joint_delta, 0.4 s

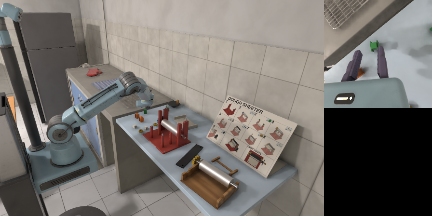R joints 14 58 40 91 -136 -14 -94, 692 227 77, 37 66 -65, 88 -48 0, 36. Torso joints 515. Base. Camera -29 -1004 752, 51 74 -44, 82 -57 1

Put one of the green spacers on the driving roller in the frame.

R490543509480494531471500 B500500500
